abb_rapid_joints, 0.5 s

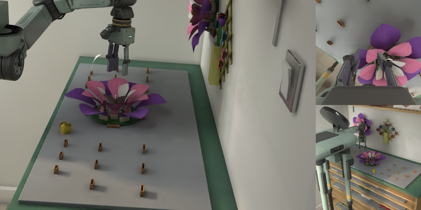R joints -81 106 66 116 -118 -103 -89, 588 120 139, -1 -3 -100, 73 -68 1, 48. Torso joints 574. Base. Camera 668 -1512 695, 4 92 -39, 100 -1 8
MoveAbsJ [-81.1,106.4,66.0,116.1,-117.6,-102.7,-88.7], vmax, fine, tool0;
g_MoveTo 48.0;
Set_torso [574.5];
Set_base [0.0,0.0,0.0];

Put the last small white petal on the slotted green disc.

MoveAbsJ [-99.9,106.7,69.2,110.0,-115.1,-104.7,-36.4], vmax, fine, tool0;
